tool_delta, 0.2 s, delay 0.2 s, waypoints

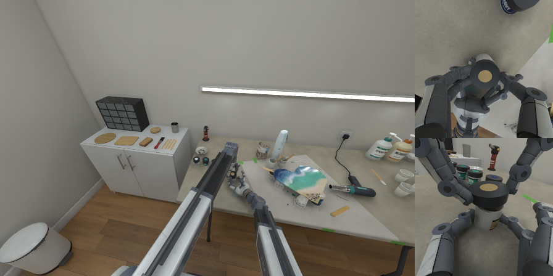R 173 784 622, -41 26 87, 87 -19 46, 66, tips 0 -23 148, 12 89 138, -12 33 147. L 169 733 624, 14 99 7, 77 -15 62, 45, tips 0 35 145, 12 -28 146, -12 -27 146. Camera 807, 0 57 82, 100 0 0

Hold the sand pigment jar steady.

R500500500500500500485t500515496i500500500m500480495 L501502511503501500486t500475492i500521494m500519495
